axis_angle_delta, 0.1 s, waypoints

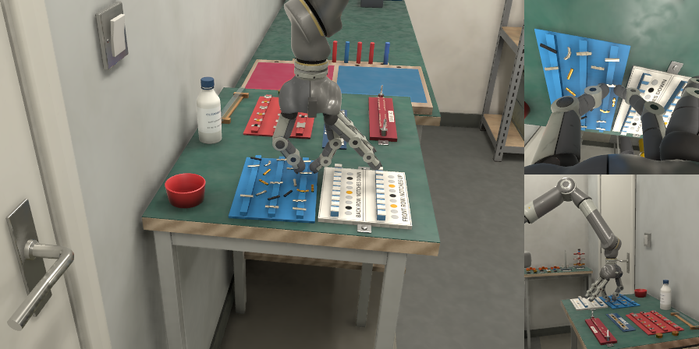R 500 -314 39, 0 0 -100, -100 6 0, 7, tips 0 -17 176, 30 124 158, 0 14 178, -30 124 157. Base. Camera 636 616 536, -4 -87 -49, -100 5 -1

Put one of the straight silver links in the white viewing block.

position: 0.0 0.0 0.0; gripper: 0.0; thumb: 0.0 0.5 0.0; index: 0.0 0.1 -0.1; middle: 0.0 -0.4 0.0; ring: 0.0 0.0 0.0
base: 0.0 0.0 0.0
